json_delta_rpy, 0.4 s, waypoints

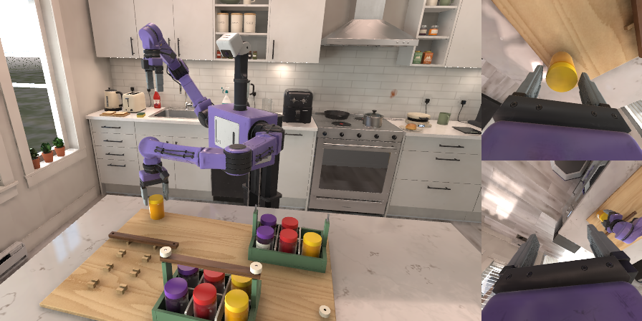R 386 -174 1402, 0 0 -100, 0 100 0, 94. L 521 84 1012, 0 0 -100, 100 -9 0, 70. Base. Camera 867 1063 1564, -57 -74 -36, -79 61 2

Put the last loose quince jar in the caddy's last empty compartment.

{"right": {"position": {"x": -0.2, "y": -0.2, "z": 0.0}}, "left": {"position": {"x": -0.1, "y": 0.2, "z": -3.3}}, "base": {"forward": 0.1, "left": 0.0, "turn_left": 0.0}}
